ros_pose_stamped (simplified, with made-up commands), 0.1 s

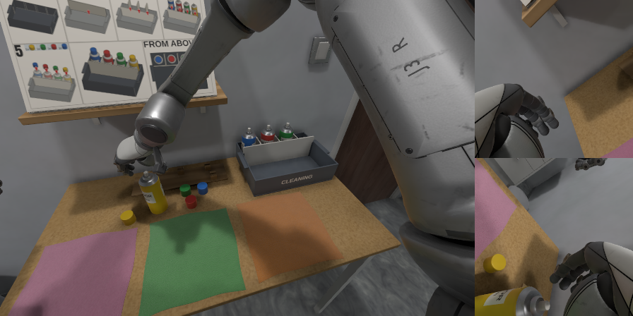R 601 123 180, 42 -11 -90, 23 97 -1, 81, tips 11 2 134, 25 99 136, 7 100 136, -12 100 131. L 488 398 249, -3 14 -99, -99 -15 1, 69, tips 12 -8 134, 25 -93 135, 6 -93 135, -11 -94 131. Base. Head -15 38. Camera 137 -19 546, 76 -21 -62, -26 -97 0
right_pose: {position: {x: 0.6010, y: 0.1232, z: 0.1804}, orientation: {x: 0.114, y: 0.968, z: -0.029, w: 0.220}}
right_gripper: {position: 0.0809}
right_thumb: {thumb_x: 0.0107, thumb_y: 0.0023, thumb_z: 0.1338}
right_index: {index_x: 0.0253, index_y: 0.0991, index_z: 0.1356}
right_middle: {middle_x: 0.0068, middle_y: 0.0998, middle_z: 0.1356}
right_ring: {ring_x: -0.0118, ring_y: 0.1004, ring_z: 0.1311}
left_pose: {position: {x: 0.4884, y: 0.3980, z: 0.2485}, orientation: {x: -0.756, y: 0.651, z: 0.055, w: 0.043}}
left_gripper: {position: 0.0689}
left_thumb: {thumb_x: 0.0116, thumb_y: -0.0082, thumb_z: 0.1340}
left_index: {index_x: 0.0246, index_y: -0.0931, index_z: 0.1350}
left_middle: {middle_x: 0.0063, middle_y: -0.0935, middle_z: 0.1353}
left_ring: {ring_x: -0.0112, ring_y: -0.0937, ring_z: 0.1311}
base: {forward: 0.0000, left: 0.0000, turn_left: 0.000}
head: {pan: -0.262, tilt: 0.663}

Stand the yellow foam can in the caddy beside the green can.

right_pose: {position: {x: 0.6098, y: 0.1317, z: 0.1542}, orientation: {x: 0.115, y: 0.967, z: -0.026, w: 0.224}}
right_gripper: {position: 0.0812}
right_thumb: {thumb_x: 0.0110, thumb_y: 0.0020, thumb_z: 0.1338}
right_index: {index_x: 0.0252, index_y: 0.0987, index_z: 0.1355}
right_middle: {middle_x: 0.0060, middle_y: 0.0998, middle_z: 0.1356}
left_pose: {position: {x: 0.4885, y: 0.3979, z: 0.2484}, orientation: {x: -0.756, y: 0.651, z: 0.055, w: 0.043}}
left_gripper: {position: 0.0692}
left_thumb: {thumb_x: 0.0119, thumb_y: -0.0077, thumb_z: 0.1340}
left_index: {index_x: 0.0246, index_y: -0.0930, index_z: 0.1350}
left_middle: {middle_x: 0.0063, middle_y: -0.0930, middle_z: 0.1354}
left_ring: {ring_x: -0.0111, ring_y: -0.0936, ring_z: 0.1311}
base: {forward: 0.0000, left: -0.0002, turn_left: 0.000}
